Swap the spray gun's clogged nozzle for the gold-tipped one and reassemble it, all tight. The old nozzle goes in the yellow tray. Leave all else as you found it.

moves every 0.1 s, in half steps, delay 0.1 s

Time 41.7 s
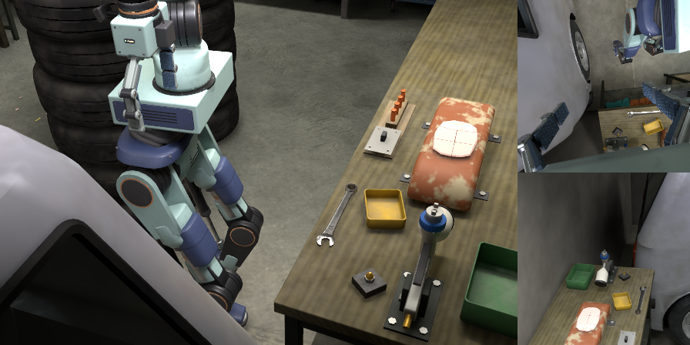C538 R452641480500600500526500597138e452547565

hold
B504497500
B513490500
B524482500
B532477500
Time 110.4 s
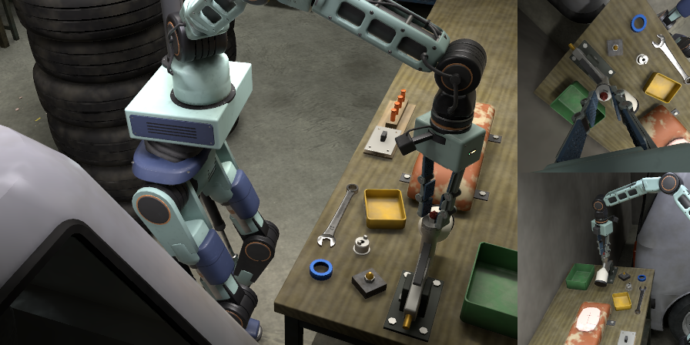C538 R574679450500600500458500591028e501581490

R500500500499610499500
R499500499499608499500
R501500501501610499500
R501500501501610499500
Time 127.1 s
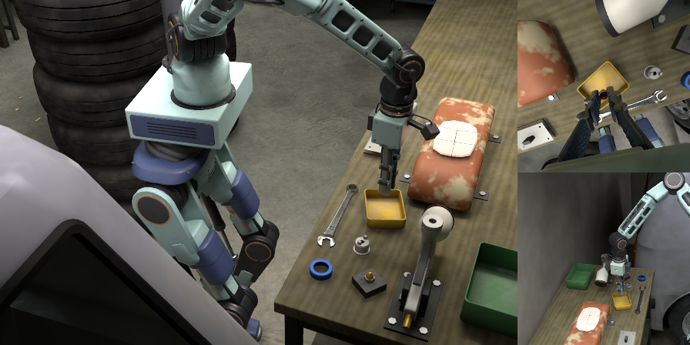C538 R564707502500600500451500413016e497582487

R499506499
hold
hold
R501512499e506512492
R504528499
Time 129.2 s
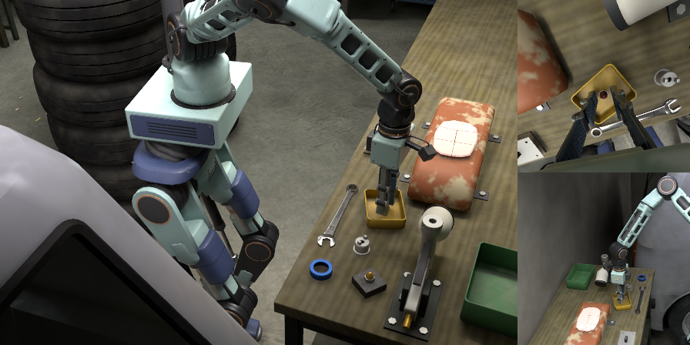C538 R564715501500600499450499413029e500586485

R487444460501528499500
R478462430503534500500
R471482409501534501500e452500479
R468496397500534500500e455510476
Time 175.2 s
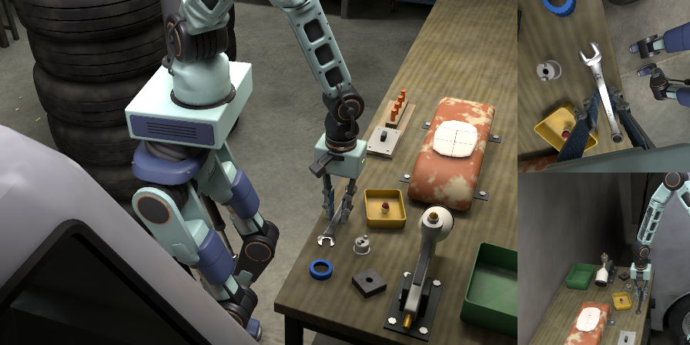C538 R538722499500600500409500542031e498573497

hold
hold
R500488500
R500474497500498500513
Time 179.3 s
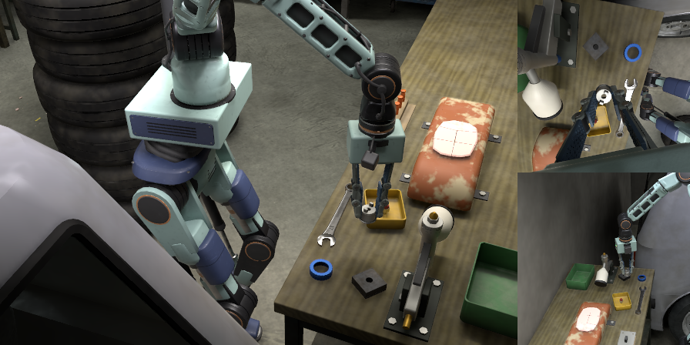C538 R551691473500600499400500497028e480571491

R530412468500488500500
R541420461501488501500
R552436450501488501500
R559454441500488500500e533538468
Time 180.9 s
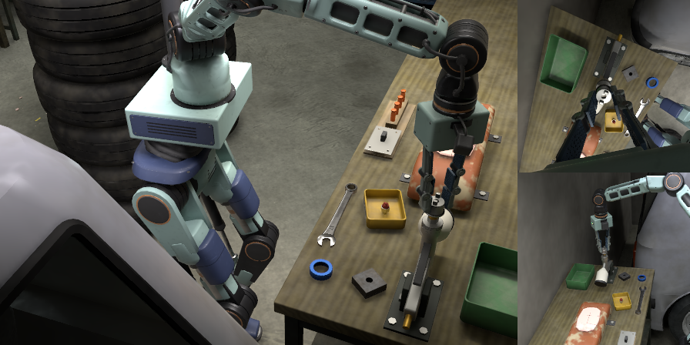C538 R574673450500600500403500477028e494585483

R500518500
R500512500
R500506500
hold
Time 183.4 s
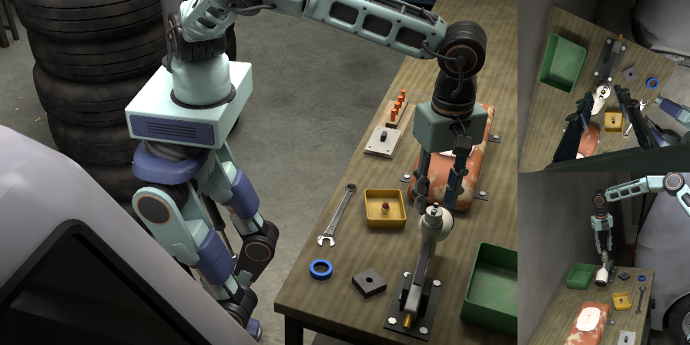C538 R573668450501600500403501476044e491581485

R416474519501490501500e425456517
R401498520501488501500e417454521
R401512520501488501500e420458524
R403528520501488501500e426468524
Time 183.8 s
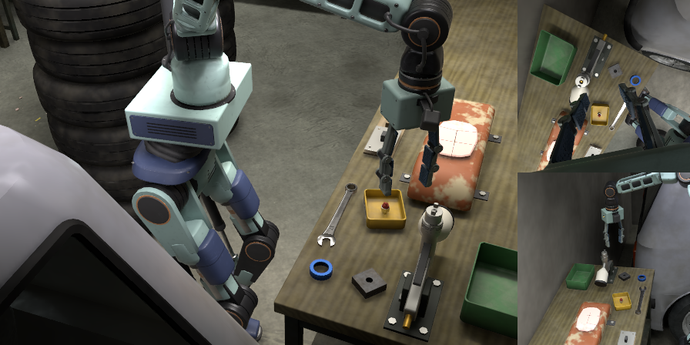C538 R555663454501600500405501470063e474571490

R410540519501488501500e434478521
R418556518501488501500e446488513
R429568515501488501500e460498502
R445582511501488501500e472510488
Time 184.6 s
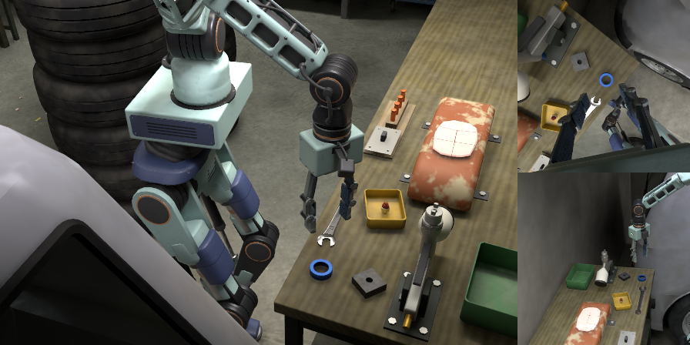C538 R527693460500600500412500453063e460575486

R496590501499488501500
R499570501499488501500
R500546500500490500500
R499520499499494499500
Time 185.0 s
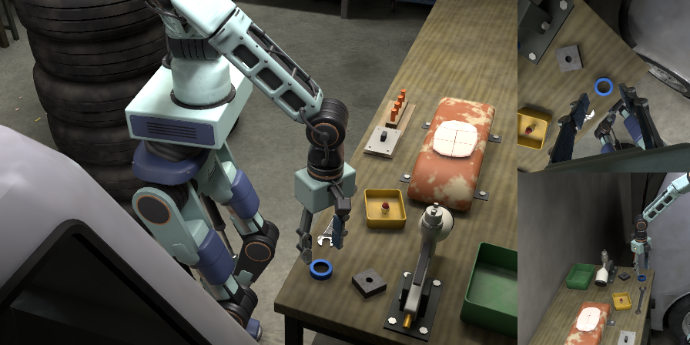C538 R526711460500600500416500445063e464582479

R499506499
hold
hold
R500508500
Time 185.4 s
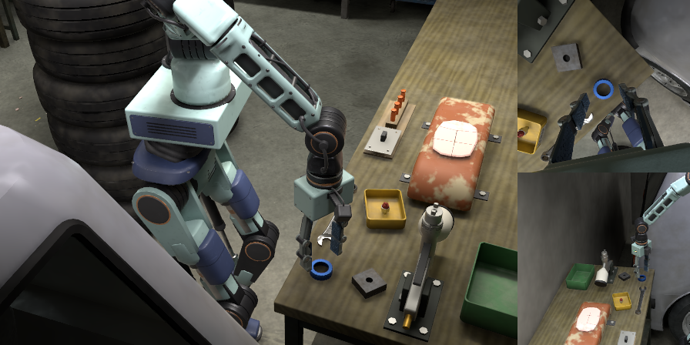C538 R526713460500600500417500444063e464583479

R500518500
R503528500
R503532500
R500526500
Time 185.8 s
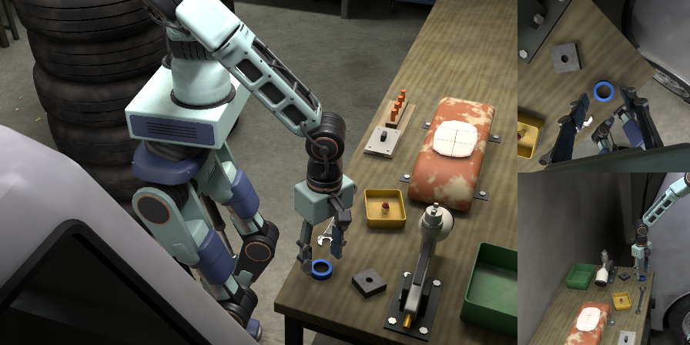C538 R526717460500600500417500444063e466586477

R499518499
R500508500
hold
hold
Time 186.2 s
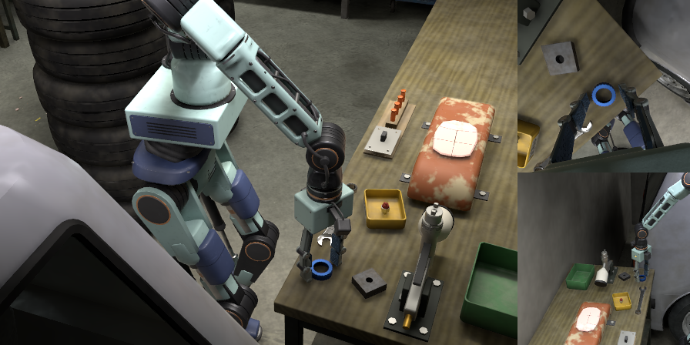C538 R526721460500600500417500444063e467587476

R500500500500500500460
R500500500500500500460
R500500500500500500460
R499500499500500500460
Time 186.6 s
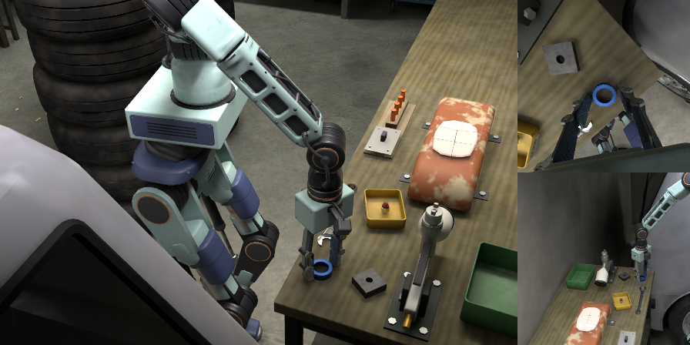C538 R526721460500600500417500444045e467587476

R500500500500500500460
R500500500500500500490
R500500500500500500490
R500500500500500500490
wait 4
R500480500e487494504
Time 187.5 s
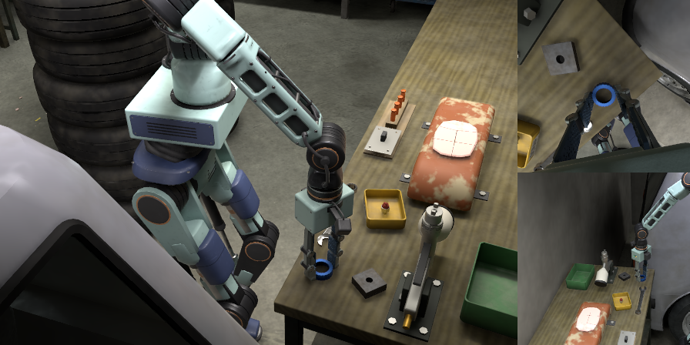C538 R526721460500600500417500444045e467587476

R500456500500498500500
R503426500500494500500
R508402500501488501500
R517392498501486501500
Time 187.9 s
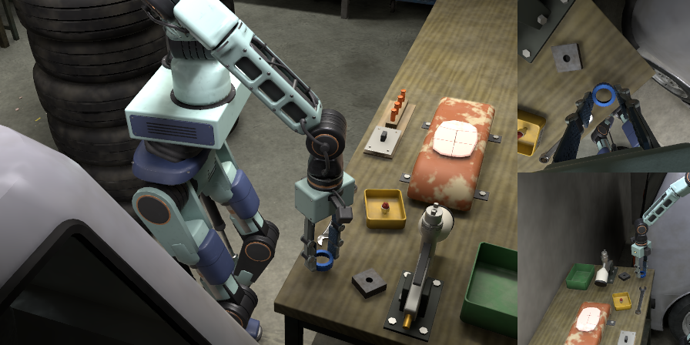C538 R527708460500600499419500441045e462579482

R527392494501486501500
R540396492501486501500e495478521
R553402488501486499500
R570412486501486499500
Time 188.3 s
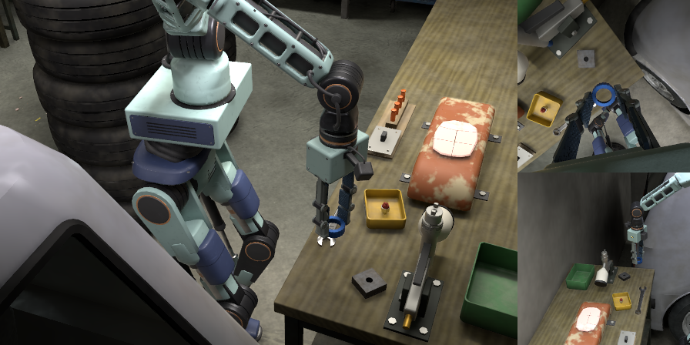C538 R534685458500600500426500433045e461574487

R584428484500486500500
R597446480500486500500
R607460478500486500500
R608478477500486500500
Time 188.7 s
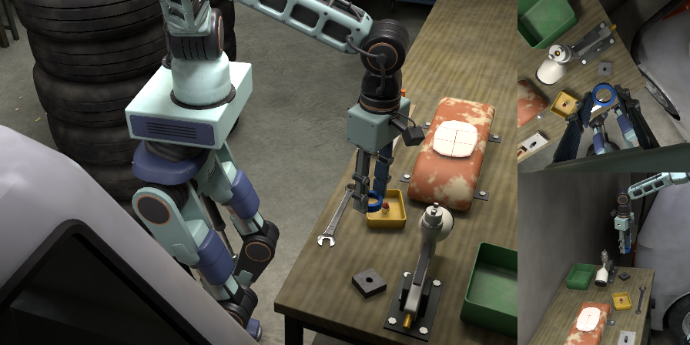C538 R552671454500600500433500425045e475578483

R605490477499484499500
R582496482499484499500
R555500489499488499500
R527500494499492499500
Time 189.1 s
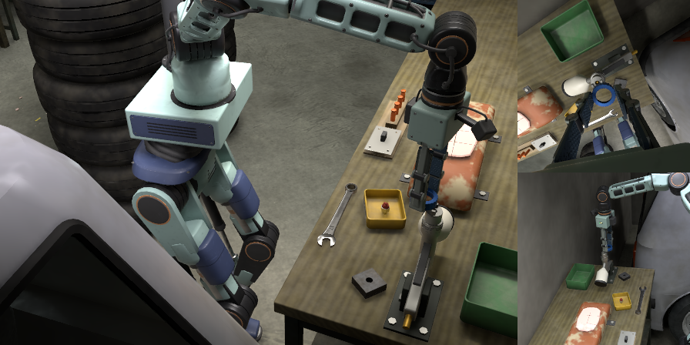C538 R572669450499600501442500418045e491587481

hold
R499500499499500499500
hold
hold
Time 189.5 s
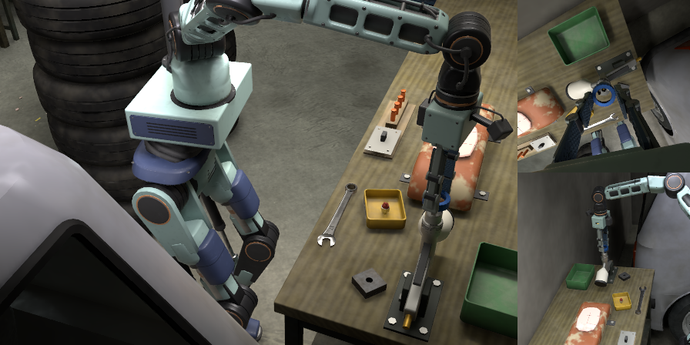C538 R574669450500600500444500417045e492587481

R500512500
R501524499
R501530499
R500530500e499514490
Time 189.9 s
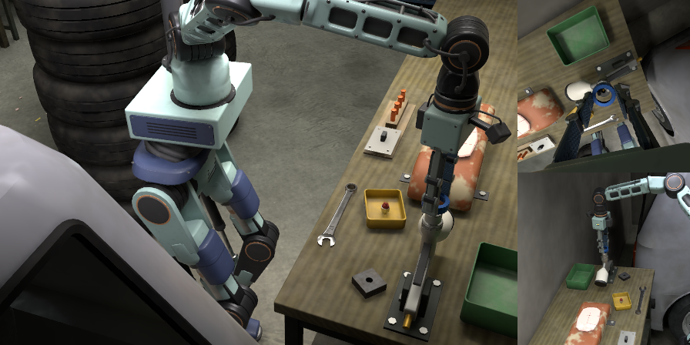C538 R574672450500600500444500417045e492589480

R501522501e497512491
R500514500
R500508500
hold
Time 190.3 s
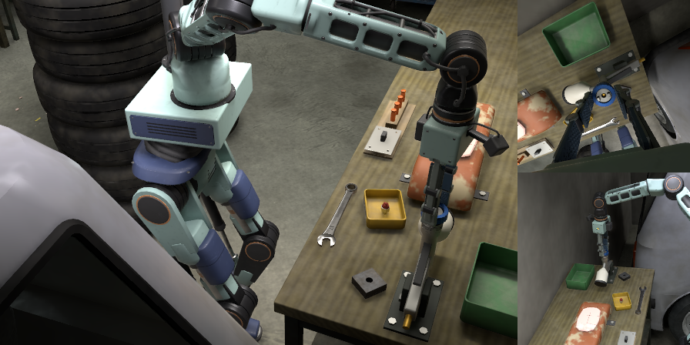C538 R574676450500600500444500417045e492591478

R500500500
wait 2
R500502500
R500506500
R500510500
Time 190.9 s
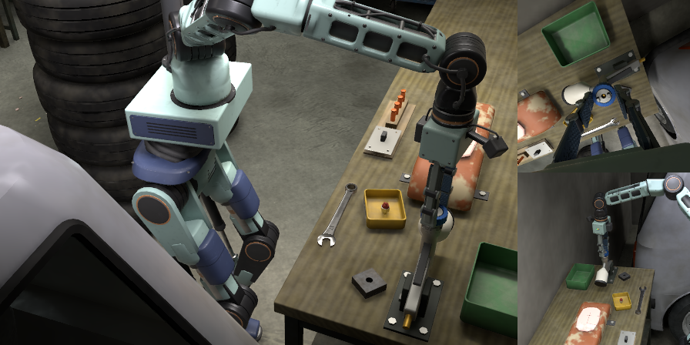C538 R574677450500600500444500417045e492591478

R500512500
R500512500
R500512500
R500508500
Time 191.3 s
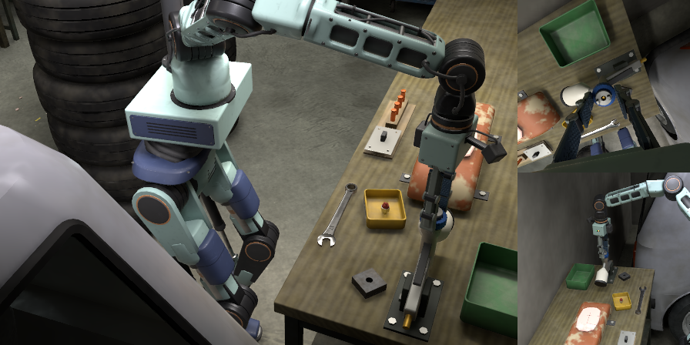C538 R574680450500600500444500417045e492592478

hold
hold
R501502499500528500500
R501502499500558500500
R501502499500584500500
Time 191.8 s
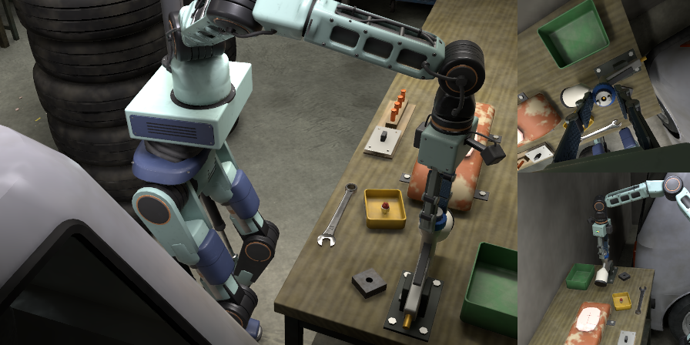C538 R574680450500600500433500426045e493591479

R501502499499600499500
R500502500499608499500e508482514
R500502500500610497500
R501502499500610497500
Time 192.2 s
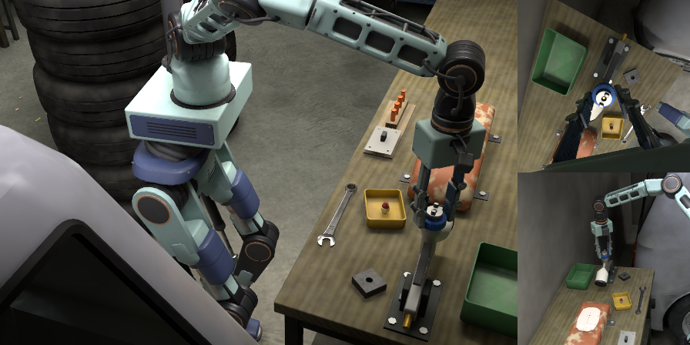C538 R574680450500600500400500491045e496587483

R501502499500610497500
R501502499499610499500
R501502499499610499500
R501502499499608499500e509486519
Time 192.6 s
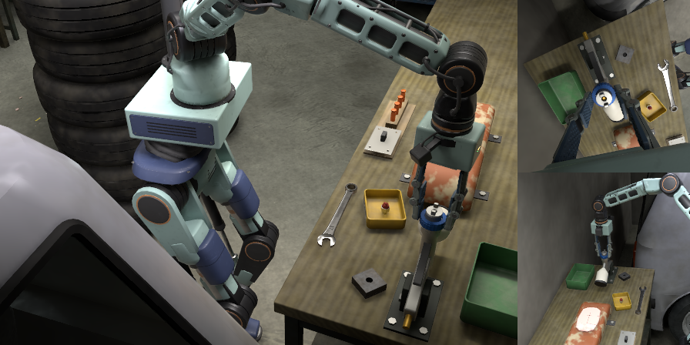C538 R574680450499600501426499567045e499583487

R501502499499610499500
R501502499497610497500
R501502499499610499500
R501502499497612500500
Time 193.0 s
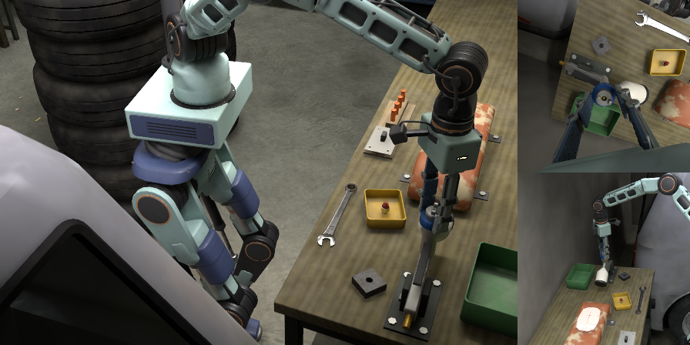C538 R574680450500600501499499600045e502581491

R501502499497610500500e515488522
R501502499497610500500
R501502499497610500500
R501502499497608500500
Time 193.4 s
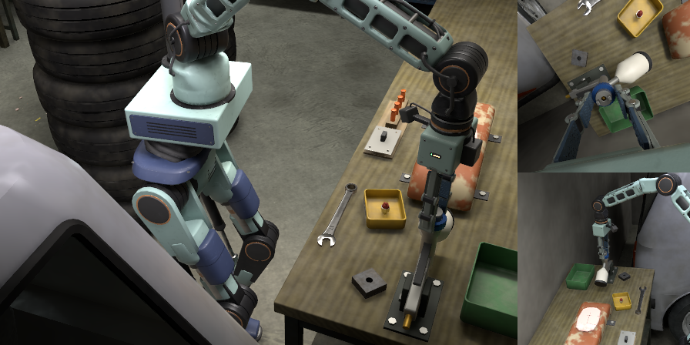C538 R574680450500600501574499568045e506579496

R501500499499610499500
R501500499500610500500
R501500499500608500500e517498517
R501500499499612499500
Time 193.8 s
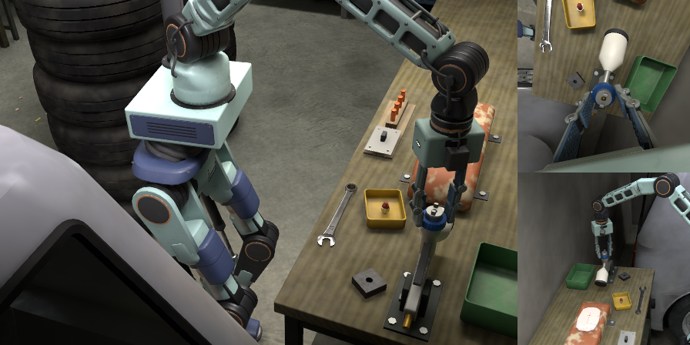C538 R574680450500600501600500493045e510577501

R501500499500612500500
R501500499500610500500
R501500499499610499500
R501500499500610500500e515500516
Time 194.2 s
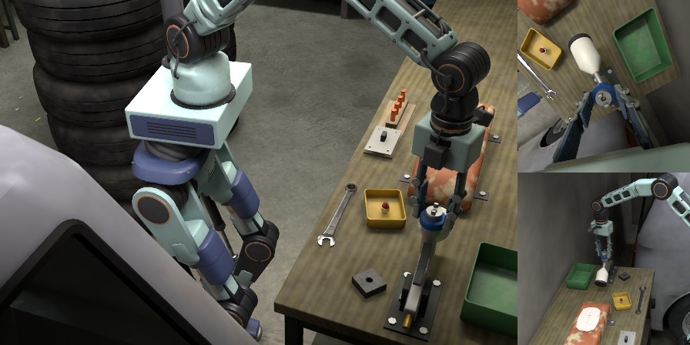C538 R574681450500600500562500422045e514577505

R501500499500610500500
R500500500499612499500
R500500500500606500500
R500500500500590500500
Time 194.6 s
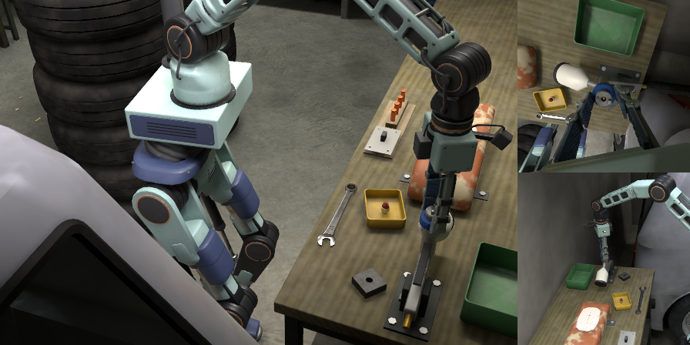C538 R574681450500600500484500401045e518577509

R500500500500570500500
R500500500500540500500
hold
R500500500500502500500
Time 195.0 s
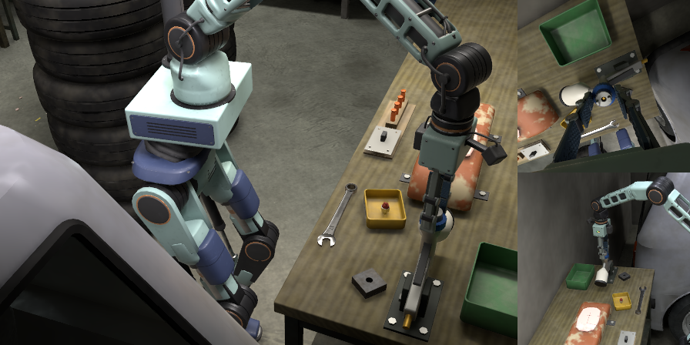C538 R574681450500600500444500417045e520578511

hold
hold
R500500500500500500512
hold
hold
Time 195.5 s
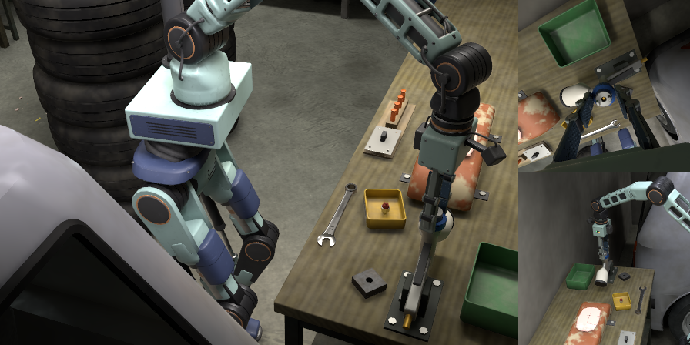C538 R574681450500600500444500417047e520578511

hold
R500502500500496500500
R500500500500472500500
R500500500500444500500
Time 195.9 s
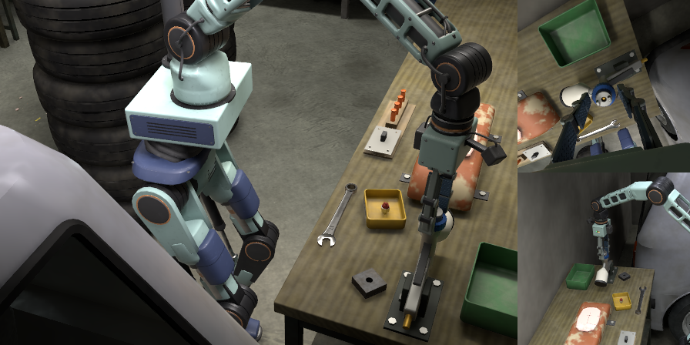C538 R574681450500600500447500415057e520578511

R500500500500418500500e481496483
R499500499500400500500
R499498499500392500500
R500498500500390500500
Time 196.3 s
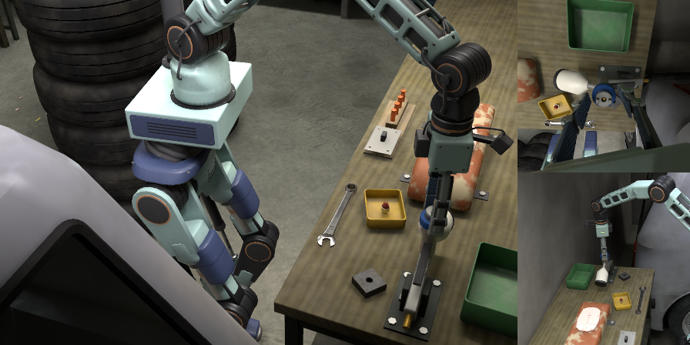C538 R574681449500600500509500400057e516577507

R501500501500390500500
R500500500500392500500
R500500500499392501500e478502477
R500500500499390501500
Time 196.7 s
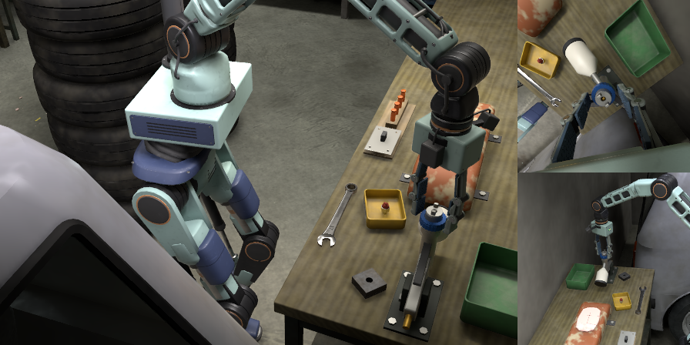C538 R574680450500600500580500440057e511577503

R499500499501392501500
R500500500501392501500
R500500500500390500500
R500500500500392500500
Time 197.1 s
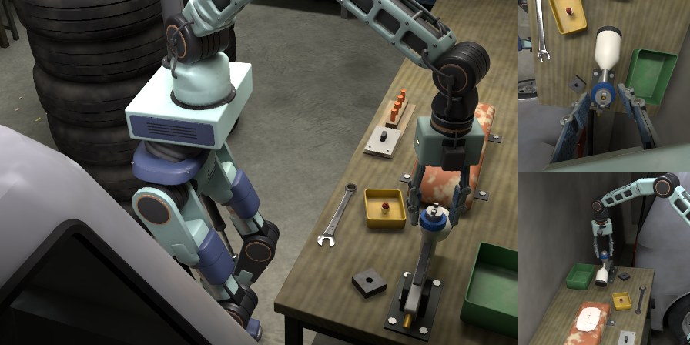C538 R574680450500600500598500517057e508578498

R500500500500390500500
R500500500501392501500e482508476
R500500500500392503500
R500502500499392501500
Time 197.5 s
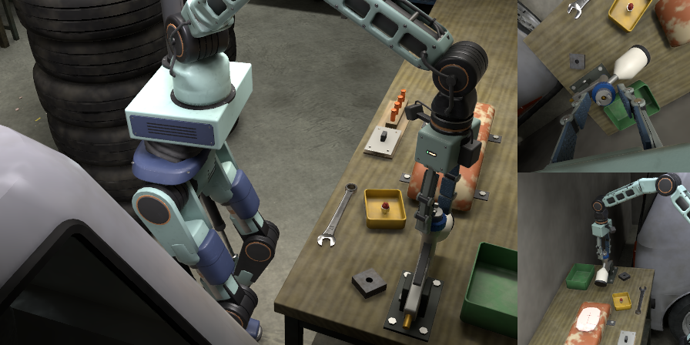C538 R574680450500600500554500584057e504579494

R500500500500390500500
R500500500500390500500e479514475
R500500500500390500500
R500500500501390501500
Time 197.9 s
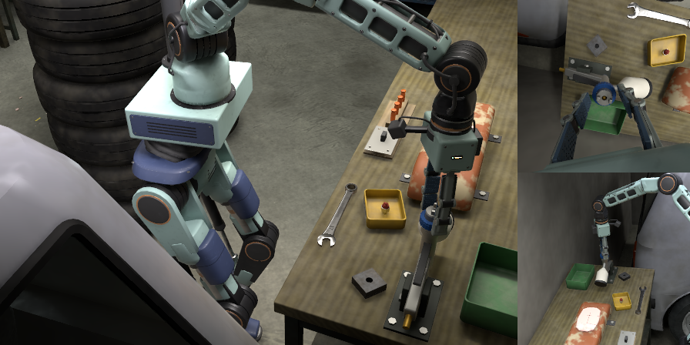C538 R574680450500600500475500597057e500582489

R500500500500388503500
R500502500499392501500
R499500501500390500500e481516477
R499500501501392501500
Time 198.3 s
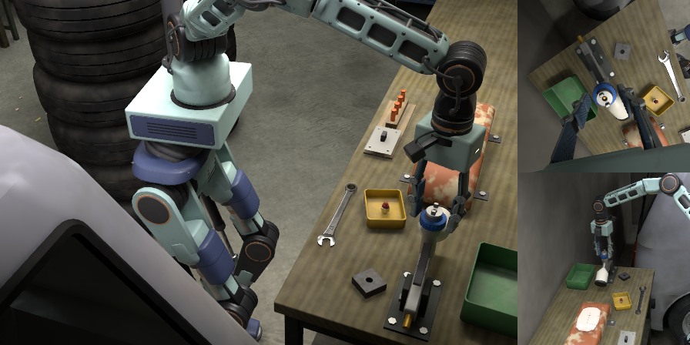C538 R574680450500600500412500547057e497585485

R501500499500388500500
R501500501500388500500
R500500500500390500500
R500500500500392503500e488524478
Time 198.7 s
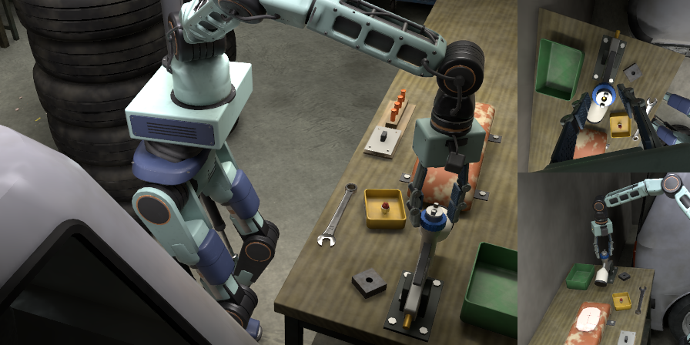C538 R574680450500600500406500466057e494589481

R499500499499410501500
R500500500500432500500
R500500500500460500500
hold
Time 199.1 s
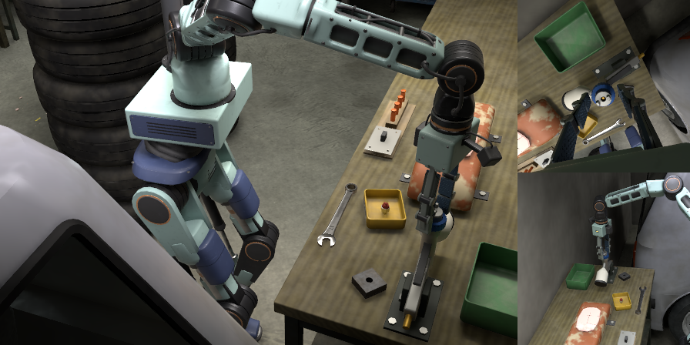C538 R574680450500600500442500418057e492592478

hold
R500500500500500500460
R500500500500500500460
R500500500500500500460
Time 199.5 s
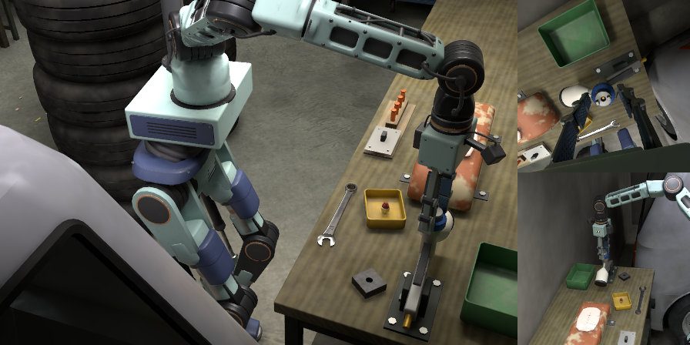C538 R574680450500600500444500417052e492592478

R500500500500500500460
R500500500500500500490
R500500500500500500490
R500500500500506500490
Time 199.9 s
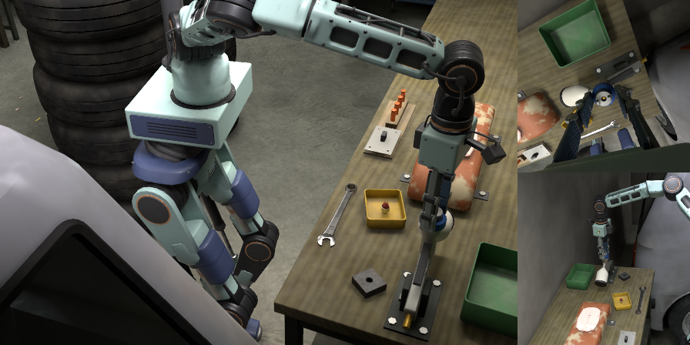C538 R574680450500600500444500417045e492592478

R500500500500528500500
R500500500500554500500
R500500500500582500500
R500500500500600500500
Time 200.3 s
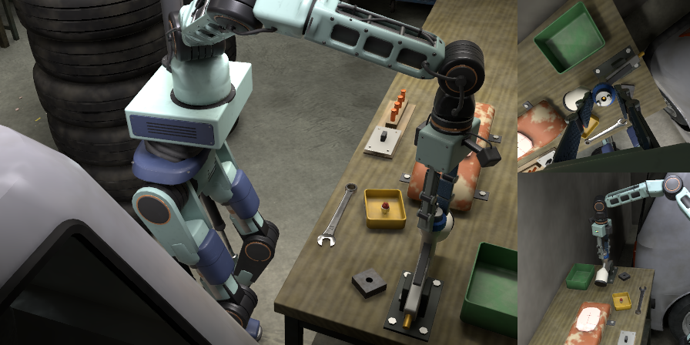C538 R574680450500600500423500437045e494590480

R500500500500608497500e508484514
R500500500500612497500
R500500500500608497500
R500500500500608497500
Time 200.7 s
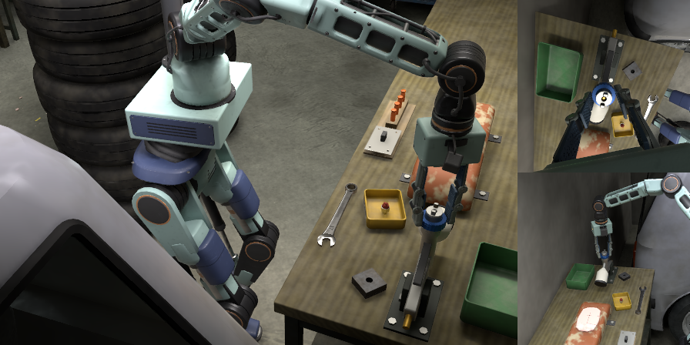C538 R574680450499600500401499513045e497586484

R500500500499608499500
R500500500499612499500
R500500500497612497500e508482517
R500500500497608497500
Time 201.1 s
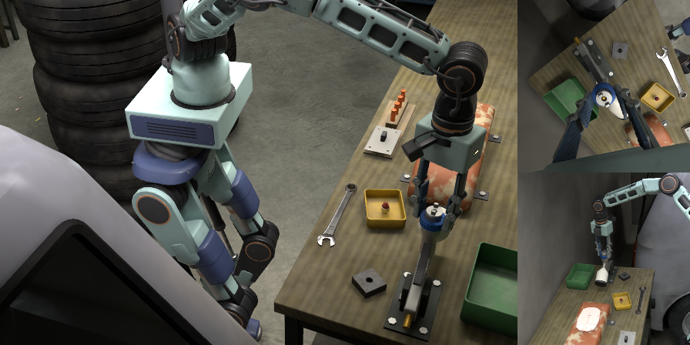C538 R574680450499600501442499582045e500583488

R500500500497608497500
R500500500499610499500
R500500500497610500500
R500500500497610500500
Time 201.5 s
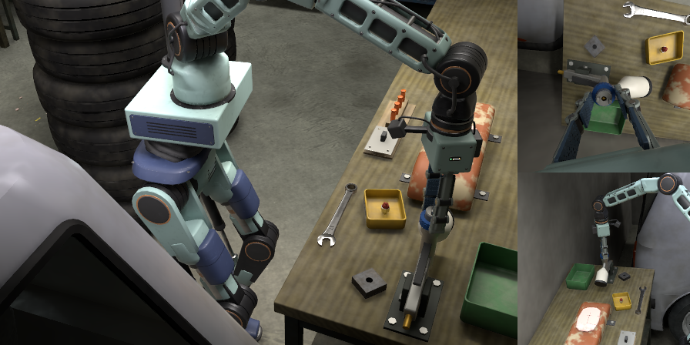C538 R574680450500600501520499598045e503580493

R500500500497610500500
R500500500499612501500e517494520
R500500500500610500500
R500500500500610500500
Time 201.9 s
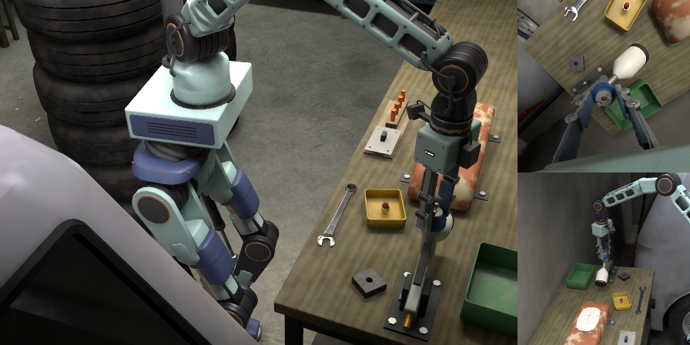C538 R574681450500600501586499551045e506578497

R500500500500610500500
R500500500500608500500
R500500500500608500500
R500500500500612500500
